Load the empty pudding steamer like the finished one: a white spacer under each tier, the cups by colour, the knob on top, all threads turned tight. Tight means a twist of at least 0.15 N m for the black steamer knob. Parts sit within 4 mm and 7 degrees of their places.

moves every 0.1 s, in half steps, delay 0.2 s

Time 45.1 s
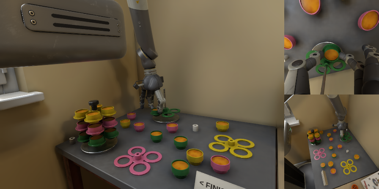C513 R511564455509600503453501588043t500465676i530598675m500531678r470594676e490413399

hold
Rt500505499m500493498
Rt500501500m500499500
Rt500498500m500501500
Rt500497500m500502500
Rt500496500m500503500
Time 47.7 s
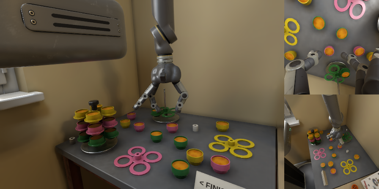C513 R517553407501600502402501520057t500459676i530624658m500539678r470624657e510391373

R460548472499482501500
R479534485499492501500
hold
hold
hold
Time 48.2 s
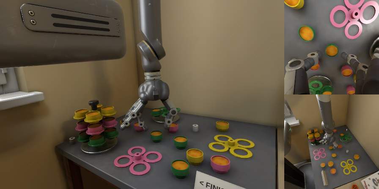C513 R507564401500600500400500503057t500459676i530624658m500539678r470625657e504397382

R499500499
hold
R500506500
R500516500501500499500
R500524500
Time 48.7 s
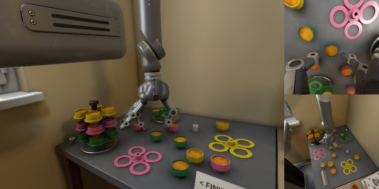C513 R507564401500600500400500504057t500459676i530624658m500539678r470625657e504397383

R499524501
R500522500
R500516500
R500510500
hold
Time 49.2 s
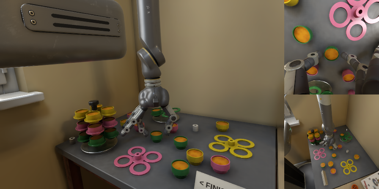C513 R507570401500600500400500504057t500459676i530624658m500539678r470625657e503402387

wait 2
Rt500505500i500501499m500495500
hold
Rt500505500m500495500
Rt500505500m500495500
Rt500505500m500495500
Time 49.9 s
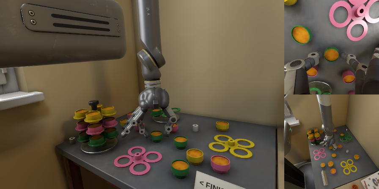C513 R507571401500600500400500504051t500462676i530623658m500536678r470625657e502404388

Rt500502500m500496499r500499501
Rt500505498i500499501m500490497r500495505
Rt500509498i500494505m500485496r500493506
R501492501t500509497i500491507r500493506
R503474503t500510497i500491507m500485496r500492506
R506456511500498500500i500492506r500492506
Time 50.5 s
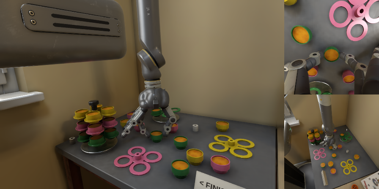C513 R507571401500600500400500504043t500465676i530621660m500532678r470621661e502404388

R510444527500494500500t500510498i500492505r500492506
R519442549499490501500i500492505r500492505
R528452569499488501500i500494504r500493505e535484464
R534468580500486500500i500493504e531506483
R535484587500484500500r500496502e534524497
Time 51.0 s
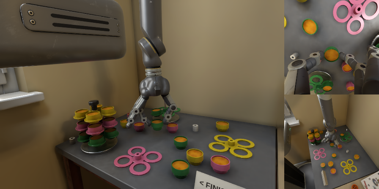C513 R509559407500600500400500499042t500466675i530607670m500531678r470609669e507395379

R538494590500484500500i500497501r500501499e533536507
R538498590500486500500i500497501e526542514
R537500586500486500500i500497501r500498501e520544517
R532502579500488500500i500495502
R525508563503492500500
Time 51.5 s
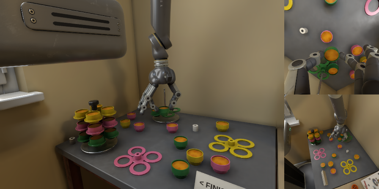C513 R520554431500600499401500485042t500466676i530600674m500531678r470606671e516402378

R518518539503496500500
R507520518i500498501r500498501
hold
R500500500
hold
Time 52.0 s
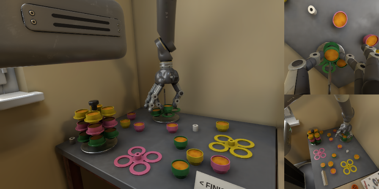C513 R525558445499600499402499478042t500466676i530596676m500531678r470602674e519412383

Rr500498501
R500502500501500499500
R499508499504500496500
R499512496506500494500
R500516497
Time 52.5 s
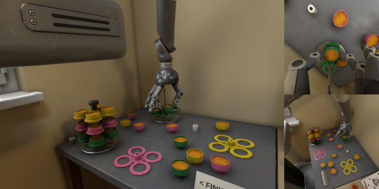C513 R526558445500600500402500478042t500466676i530595676m500531678r470600675e518412383

R500516500
R501516501
R500516500
R499512499
R500508500
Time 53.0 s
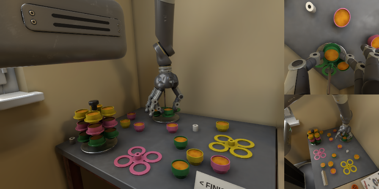C513 R526562445503600503402503478042t500466676i530595676m500531678r470599675e517414385

R501504501
R500502500
hold
hold
hold
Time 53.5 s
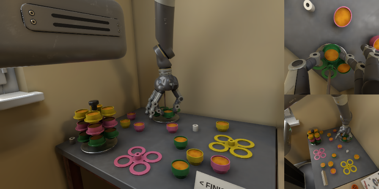C513 R525564445503600503402503478042t500466676i530595676m500531678r470599675e517415386

Rt500505499m500493498
Rt500499500m500499500
Rt500498500m500501500
Rt500497500m500502500
Rt500496500m500504500
Rt500495500i500509496m500506500r500507496
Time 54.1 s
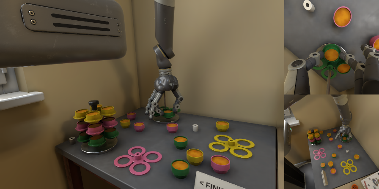C513 R525564445503600503402503478045t500464676i530595676m500533678r470599675e517415386

Ri500519490r500515491
Ri500519489m500503500r500516490
Ri500515490r500513491
Ri500511491r500508493
R500492497i500510492r500507494
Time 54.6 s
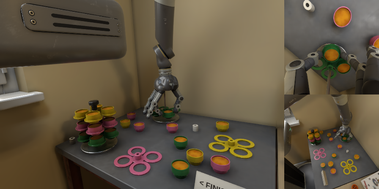C513 R525564445503600503402503478056t500459676i530612667m500539678r470614666e517415386

R501474493i500507494r500507494
R501464476500506500500
R502470449499518501500i500501499
R503486425496530501500i500503497
R504498409496540501500
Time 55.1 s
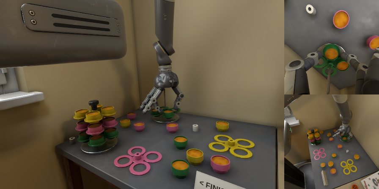C513 R525560443503600503402503480057t500459676i530623659m500539678r470624658e517411383

R504504398494548503500
R504506395494550503500
R506508394493550504500
R504508395493550504500
R504508398493548504500
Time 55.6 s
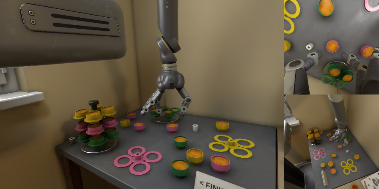C513 R527559417501600498402502519057t500459676i530623659m500539678r470624657e516401376

R504506401494542506500
R503512417496532504500
R503522442497518503500
R501520467497508500500
R498510487497502500500
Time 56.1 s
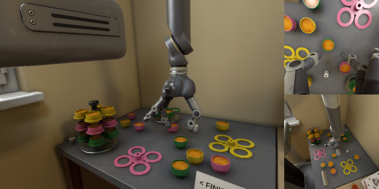C513 R528561390495600494418499558057t500459676i530623659m500539678r470624657e521397369

hold
hold
R501510501
R501520501
R501524501
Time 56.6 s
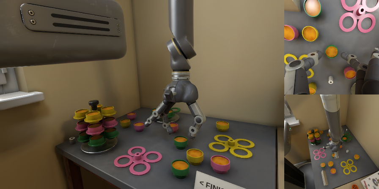C513 R528564386495600493420500560057t500459676i530623659m500539678r470624657e522399369

R500524500
R500518500
R500512500
R500506500
R500502500
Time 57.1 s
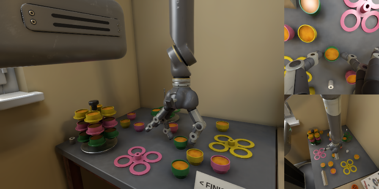C513 R528570386495600493420500560057t500459676i530623659m500539678r470624657e524405372

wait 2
Rt500505500i500502498m500495500
hold
Rm500495500
Rt500505500m500495500
Rt500505500m500495500
